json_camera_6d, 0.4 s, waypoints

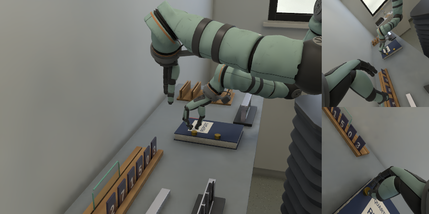R 111 65 1284, -1 94 35, -99 -5 10, 7, tips 12 30 104, 18 50 105, 4 47 104. L 22 -30 893, -1 93 36, 1 36 -93, 55, tips 12 -5 104, 18 -73 105, 4 -73 105. Base. Camera 571, 1 -94 -35
{"right": {"position": [0.111, 0.065, 1.284], "rotation": [-0.109, 0.351, -0.930, -0.994, -0.048, 0.098], "gripper": 0.007, "thumb": [0.012, 0.030, 0.104], "index": [0.018, 0.050, 0.105], "middle": [0.004, 0.047, 0.104]}, "left": {"position": [0.022, -0.030, 0.893], "rotation": [1.000, 0.001, 0.014, 0.013, 0.356, -0.934], "gripper": 0.055, "thumb": [0.012, -0.005, 0.104], "index": [0.018, -0.073, 0.105], "middle": [0.004, -0.073, 0.105]}, "base": [0.000, 0.000, 0.000]}

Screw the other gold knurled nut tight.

{"right": {"position": [0.113, 0.070, 1.282], "rotation": [0.374, 0.330, -0.867, -0.927, 0.129, -0.351], "gripper": 0.007, "thumb": [0.012, 0.030, 0.104], "index": [0.018, 0.049, 0.105], "middle": [0.004, 0.049, 0.105]}, "left": {"position": [0.021, -0.029, 0.893], "rotation": [1.000, -0.001, 0.014, 0.013, 0.356, -0.934], "gripper": 0.055, "thumb": [0.012, -0.005, 0.105], "index": [0.018, -0.073, 0.105], "middle": [0.004, -0.074, 0.105]}, "base": [0.000, 0.000, 0.000]}
